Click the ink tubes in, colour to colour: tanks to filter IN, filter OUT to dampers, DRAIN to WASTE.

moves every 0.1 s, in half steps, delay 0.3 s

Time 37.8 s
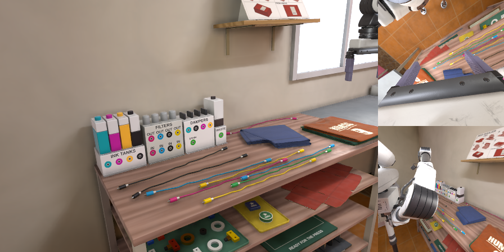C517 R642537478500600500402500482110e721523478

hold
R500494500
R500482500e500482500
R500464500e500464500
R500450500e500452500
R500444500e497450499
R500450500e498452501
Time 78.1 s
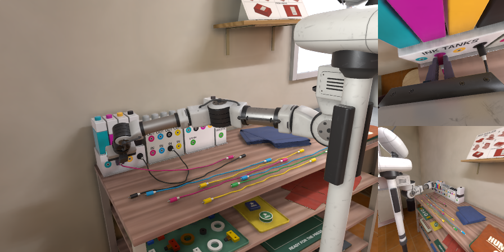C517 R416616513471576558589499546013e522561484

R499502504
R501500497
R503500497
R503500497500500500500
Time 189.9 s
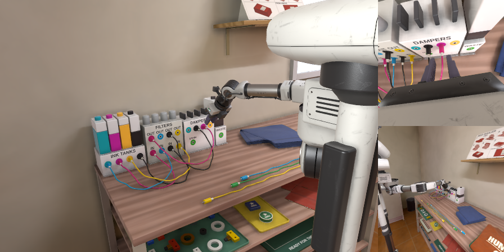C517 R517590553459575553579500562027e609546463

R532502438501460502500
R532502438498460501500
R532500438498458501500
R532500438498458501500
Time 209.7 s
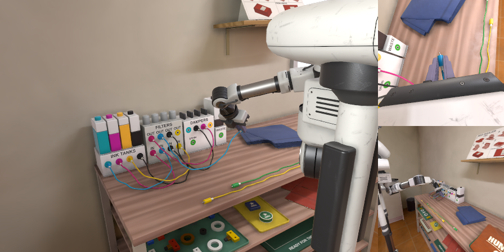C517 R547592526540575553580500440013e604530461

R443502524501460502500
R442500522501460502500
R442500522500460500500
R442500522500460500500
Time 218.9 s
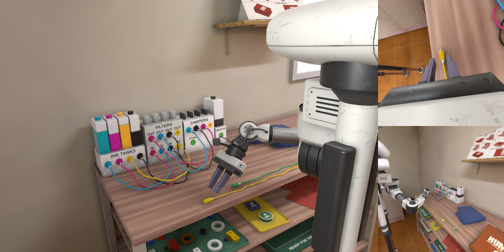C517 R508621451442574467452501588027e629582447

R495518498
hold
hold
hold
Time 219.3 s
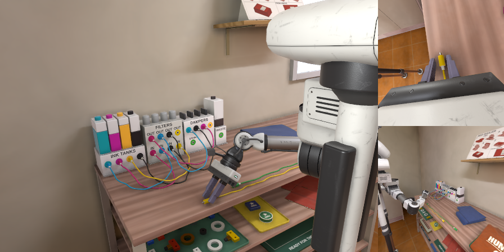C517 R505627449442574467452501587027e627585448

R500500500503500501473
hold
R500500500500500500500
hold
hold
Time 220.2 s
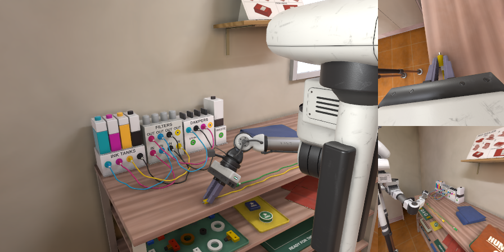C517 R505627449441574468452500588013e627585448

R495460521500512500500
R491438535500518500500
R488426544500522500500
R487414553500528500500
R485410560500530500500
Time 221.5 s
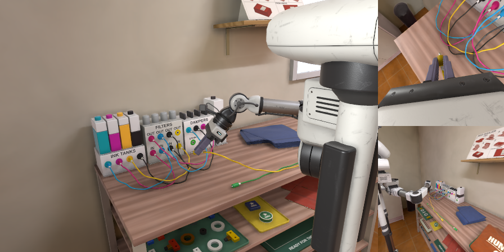C517 R497593480433574503505501600013e623560456

R484500575500540500500
R484500575502540499500
R486500575502540499500
R486500577500540500500
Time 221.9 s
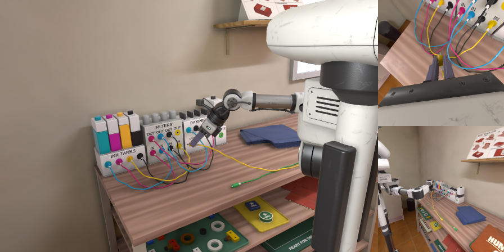C517 R493592496437575521532501595013e617554460

R486500577500540500500
R488502574502540499500
R488502574502540499500
R488504574502540499500
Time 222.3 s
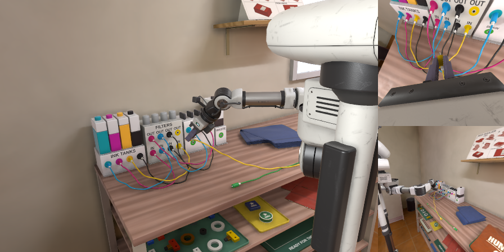C517 R490592512445575538557501582013e609550464

R488508574500540500500
R487510572500538500500
R484518571500530500500
R480526564500522500500
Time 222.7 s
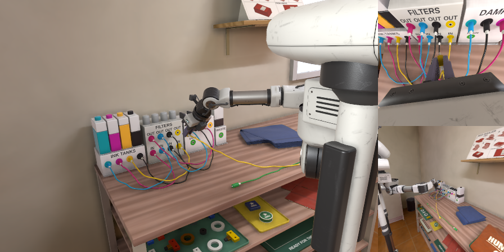C517 R487593527458575552578500563013e598548469

R479528554502512499500
R478524541
R486514526
R492506513
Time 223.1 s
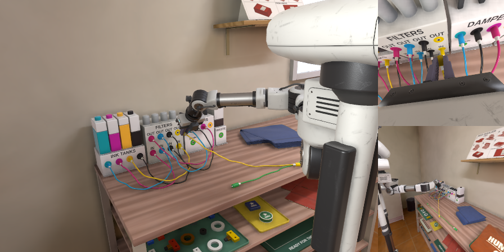C517 R484597540467575558587500549013e587551472

R496500508
hold
hold
hold
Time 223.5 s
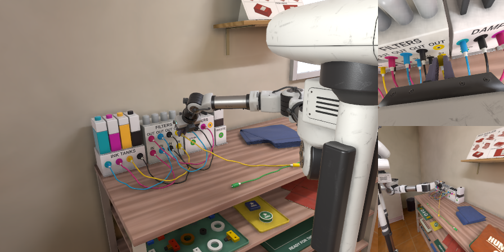C517 R481599544467574558587500549013e583553473

hold
hold
R496500506500502500500
R493498511500504500500
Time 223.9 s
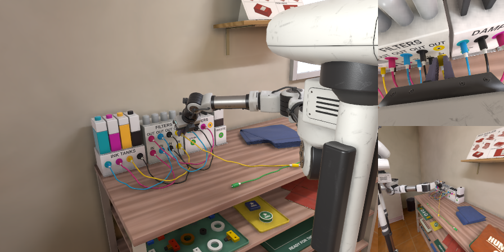C517 R481599544467574558587500549013e583553473

R493500511
R495500510
R495500510
R495500510
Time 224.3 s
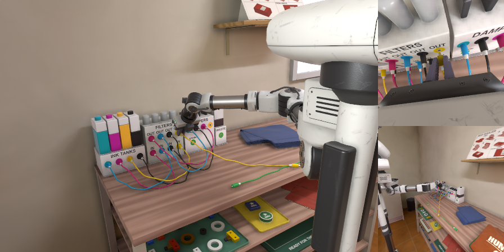C517 R480599546468574559588500548013e581553473

R493500511
R491500516
R490500520
R489502523
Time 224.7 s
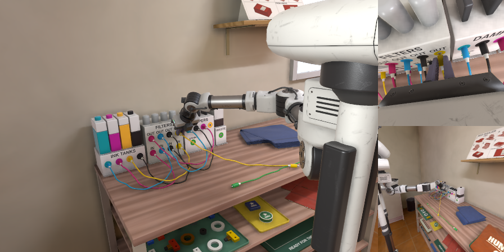C517 R479599547469575558588500547013e579553473

R489502523
R487502524
R487504524503500503500
R488504521
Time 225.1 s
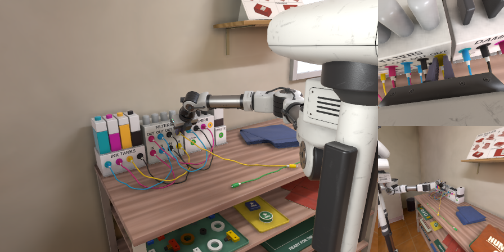C517 R479599549469576558588500548013e577553474

R493502515
R496500508
R500500500
R502500495
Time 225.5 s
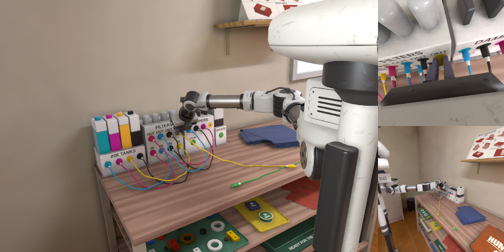C517 R479599549469576557588500547013e577553474

hold
R502498495
hold
hold
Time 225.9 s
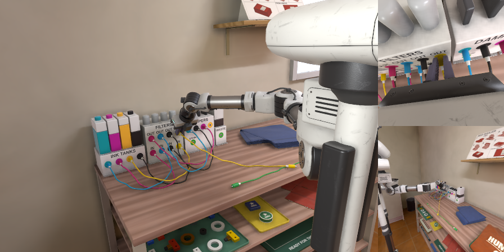C517 R479599549468574559588500548013e579553474

R502498495499500498514
hold
hold
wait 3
R502492495
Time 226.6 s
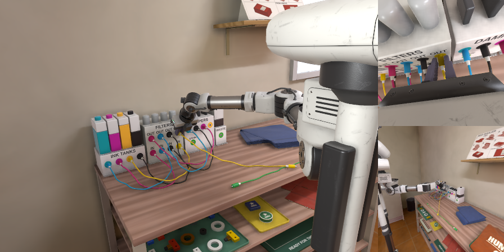C517 R479599548468574559588500548027e579553473

R507474485
R521458476500506500500
R538454470500516500500
R553466471500526500500
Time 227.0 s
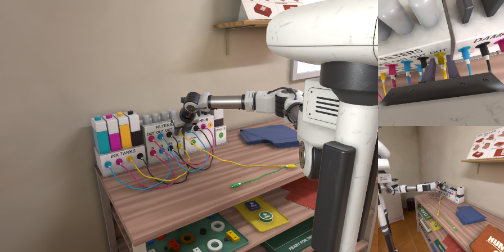C517 R479598547468574559588500548027e580552473

R559484475501534502500
R563498480500538500500
R564504484500540500500
R564502482500540500500
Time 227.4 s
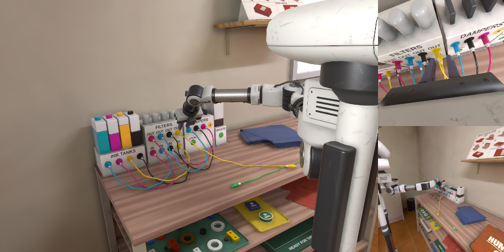C517 R488590541476574563593500536027e587546471

R564502482500540500500
R564502482499538498500
R564502482499538498500e511486494
R565502480500540500500e513486494
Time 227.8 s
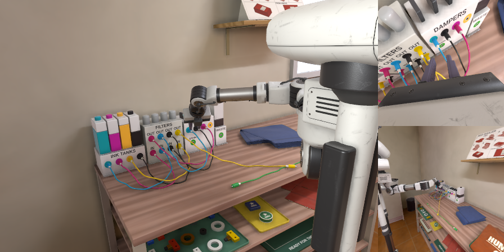C517 R501590538494574567600501509027e591544470

R565500480500540500500e511486494
R563500480500540500500
R563500480497540499500
R562500478497540499500
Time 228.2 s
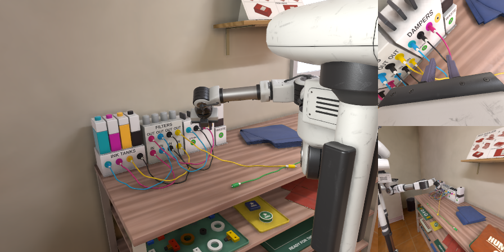C517 R514591534512574566598501481027e594541469

R564498478500540500500
R562500476500538500500
R562500476500538500500e513492494
R562500476499540498500e509476490
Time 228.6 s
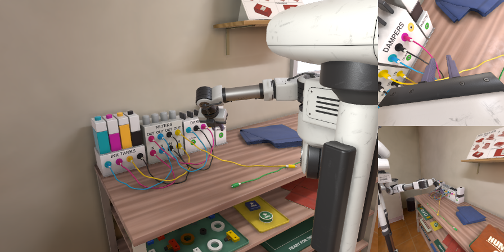C517 R527591530530574560589500455027e596540468

R564500476499540498500e509470489
R562500476500540500500e509472489
R562500476500540500500e511472488
R562500476500540500500e511476488
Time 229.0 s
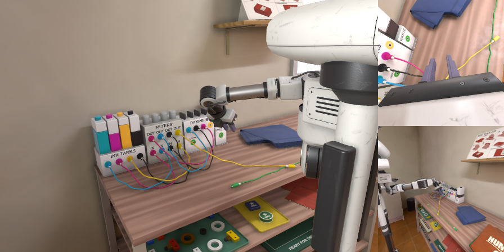C517 R540591525545574549574500432027e598537466

R561500475500538500500
R560506473500538500500e516490490
R559512475500540500500e511480488
R559520475499540498500e511486490
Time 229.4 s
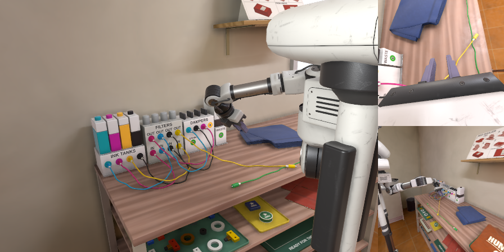C517 R552591520557574535552501414027e601532463

R559528475497540499500
R558536473498538501500e520510495
R557546474500538500500e516500492
R558554473500540500500e517508494
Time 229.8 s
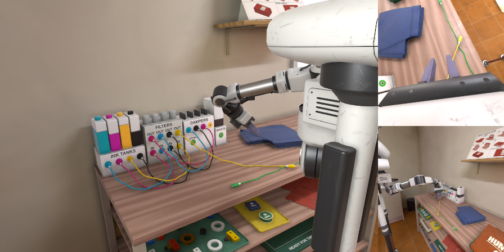C517 R565594515565574518526500404027e604531462

R557562474500540500500e522522497
R551564476500536500500e515518499
R541556479500530500500e508508499
R531538487500520500500
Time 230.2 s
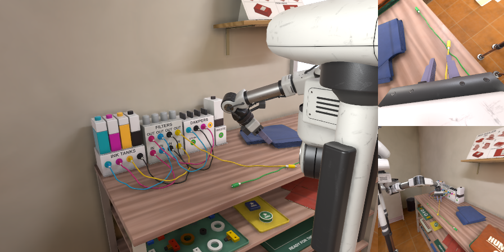C517 R577604510567574499498500400027e608533460

R518522492500512500500
R509510497500506500500
R502504499
hold
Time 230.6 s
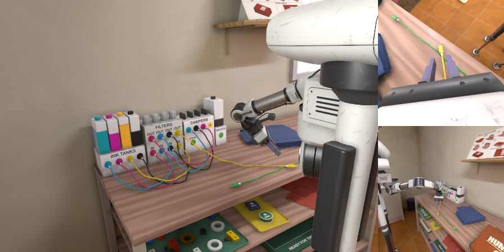C517 R585614506566574486480500402027e610535460

R500502500
hold
hold
hold
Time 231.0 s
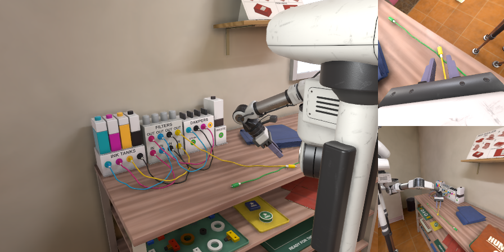C517 R585615506565574485478500402027e610535460

R518504496500500500496
R538508493500498500500
R558512490500496500500
R566514490500496500500
R570518488500496500500
R566520490500496500500
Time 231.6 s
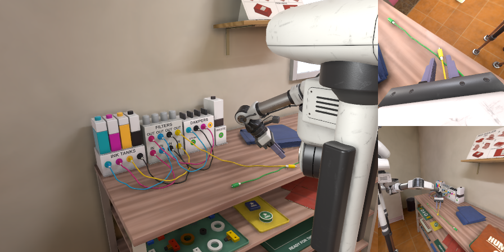C517 R590616505565574486479500402023e614535458

R548530492500496500500
R526538495
R506542498
R492536503
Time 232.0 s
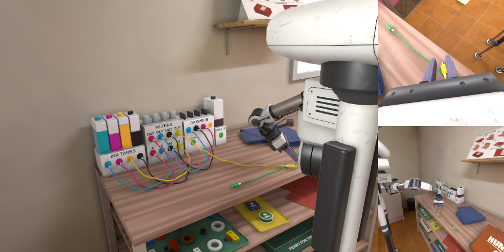C517 R604620503566574488482500402023e622535453

R479522505
R470508506
R464502506
R464502506
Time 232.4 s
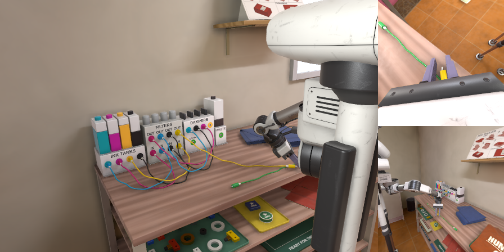C517 R605627503566574488482500402023e621539455

R470502506
R478502503
hold
R492502501501498502477
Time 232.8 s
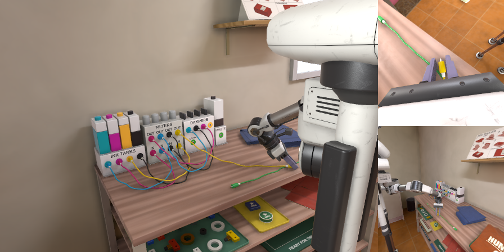C517 R599628504566574488482500402023e617540458

hold
hold
R496502499499500503500
hold
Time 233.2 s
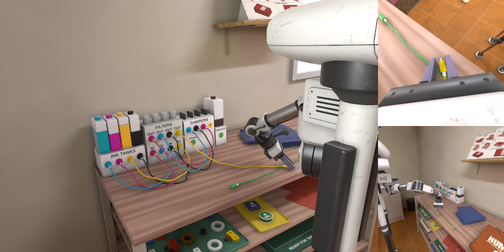C517 R597628504567574489483500402023e617540458

hold
hold
hold
R499486504
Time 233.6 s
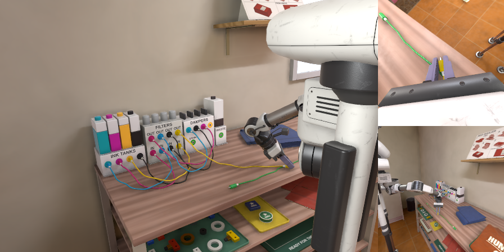C517 R597628504566574488483500402013e616541458

R500474513
R504472530500494500500
R506482547500488500500
R504494556500484500500
R504504554500486500500
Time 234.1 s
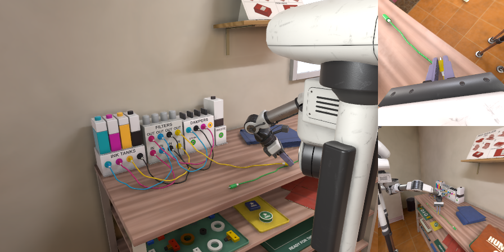C517 R597624507566574489484500401013e616539458

R504516541502490499500
R503522527502494499500
R503520514
R500514506500498500510
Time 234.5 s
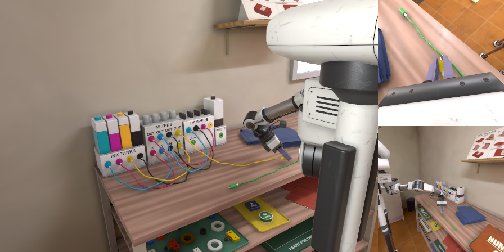C517 R598624517567574495493500400013e613540460

R499508503500500500507
R500502500500500500500
R500500500
hold
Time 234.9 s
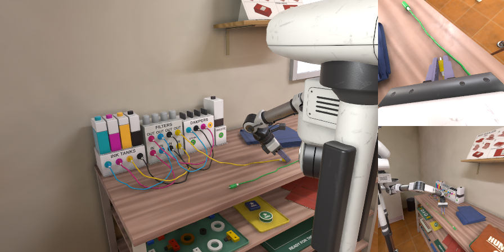C517 R598627519567574496495500400015e612542461

hold
hold
hold
R492500501
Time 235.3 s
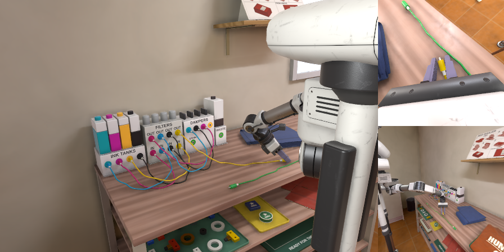C517 R598627519567574496494500400020e612542461

R483500500
R481502500
R487502500
hold
hold
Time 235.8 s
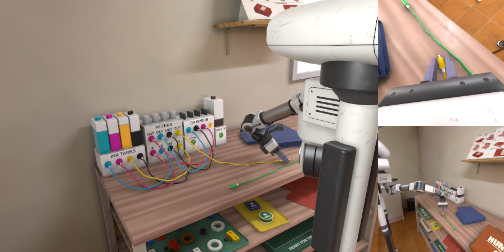C517 R595628519567574496495500400020e610543462

R498500501500500500480
hold
hold
hold
hold
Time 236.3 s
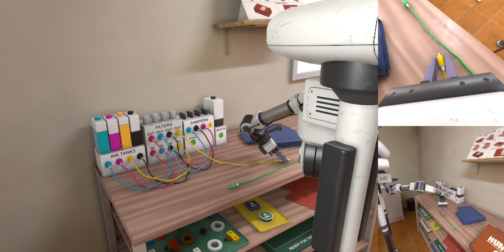C517 R595628519567574496494500400020e610543463

hold
hold
hold
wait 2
R502500499
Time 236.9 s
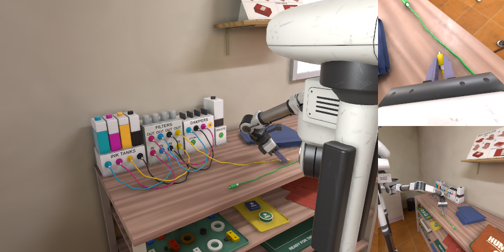C517 R595628519567574496494500400013e610543462

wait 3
R494482506500492500500
R485460512500484500500
R475434519500474500500
R468420524498468501500
R463412528498464501500
R459412529500462500500e498450482
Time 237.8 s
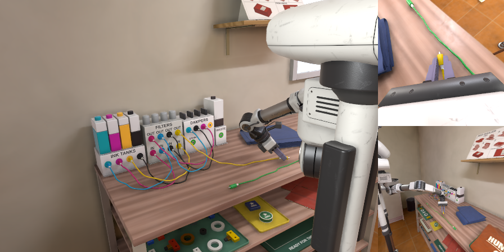C517 R593622521567574501502500400013e610538461

R457418530500460500500e509474484
R457428530500460500500e514484485
R459444529500460500500e511492490
R457456530500460500500e513504494
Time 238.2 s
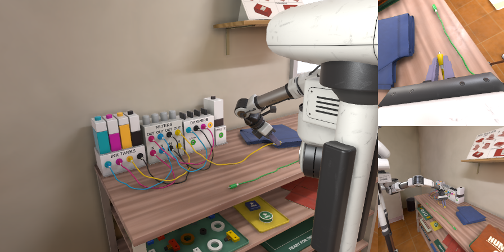C517 R585605526564574518528500404013e610528458

R457472528500462500500e512510498
R457482528500462500500e513518500
R457492528500460500500e515524501
R455498528500460500500e513524502
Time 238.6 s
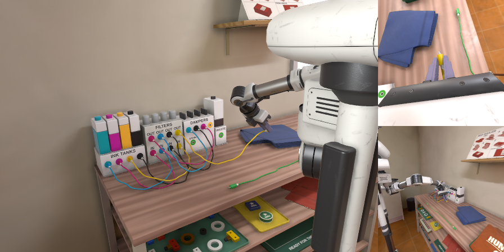C517 R576594532557574536554500416013e612528457

R455500528502460499500e508510499
R454500526501460502500
R454500526501460502500
R454500526500460500500
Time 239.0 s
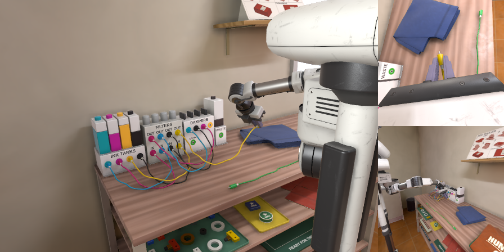C517 R567592538545574550575499434013e614532457

R454502526500460500500
R453500525500460500500
R453500525501460502500
R453500525501460502500
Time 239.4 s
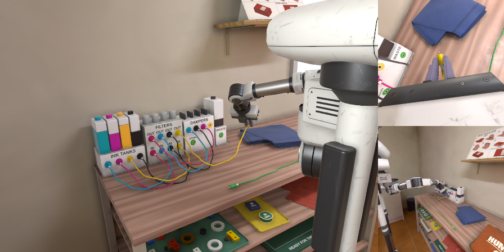C517 R558592543529574561590499457013e614533457

R455502524500460500500
R453502523500460500500
R452502521500460500500
R452502521500460500500
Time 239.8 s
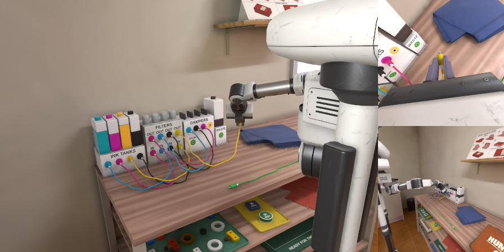C517 R548592548511574566599500484013e615536457

R454502520500460500500
R454504520501460502500
R454506520501460502500
R453510523500462500500
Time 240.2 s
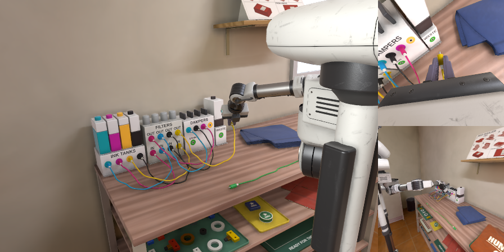C517 R539592553492574567599499512013e614539459

R455518528500466500500
R456524537500472500500
R465528540500484500500
R475524536
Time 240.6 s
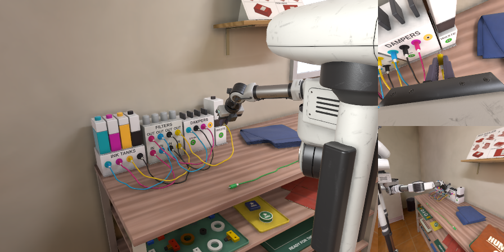C517 R529594557474574562592500539013e612545462

R485514524
R493504515
R496500508
hold
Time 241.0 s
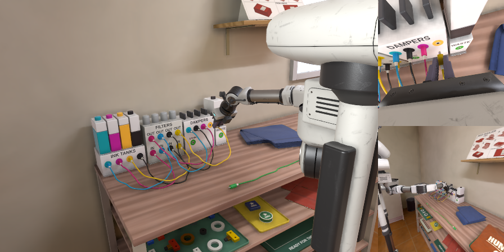C517 R523599565468574559588500548013e605550466

R498500501
hold
hold
R496500506498498501500
